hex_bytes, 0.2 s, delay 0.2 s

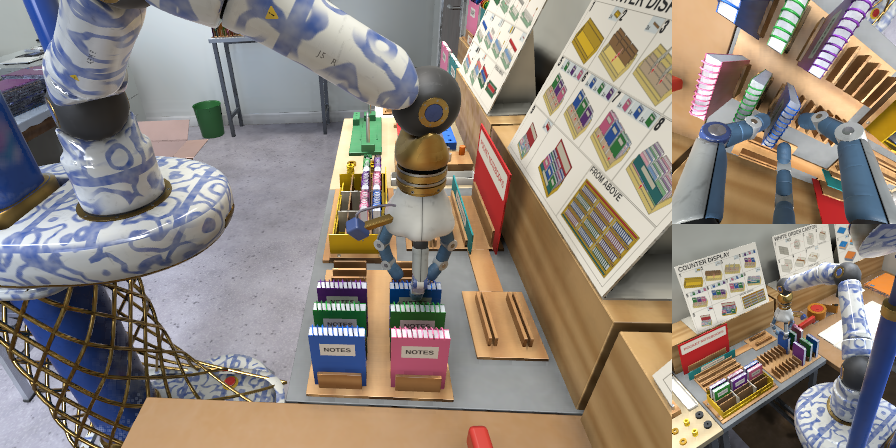R 87 396 453, 0 100 1, 8 -1 100, 38, tips 0 -27 147, 23 14 147, -23 14 147. Base. Camera 507, -3 55 83, 100 6 0

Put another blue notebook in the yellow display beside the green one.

8007FD818800800800BBA800800800800800800800800800800800800
